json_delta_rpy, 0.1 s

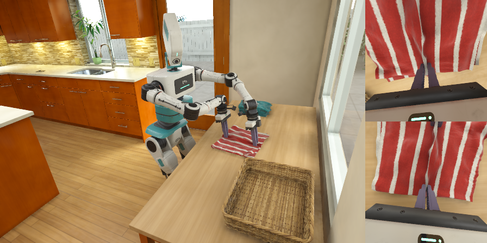R 416 76 798, 17 0 -99, -1 -100 0, 6. L 623 72 796, 17 -1 -99, 2 100 0, 11. Base. Camera 1033 -1164 1558, -57 71 -42, 80 59 -8

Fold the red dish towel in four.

{"right": {"position": {"x": 0.0, "y": 0.1, "z": 6.3}, "grip": 0.00}, "left": {"position": {"x": -0.9, "y": 0.4, "z": 7.0}, "grip": 0.05}}
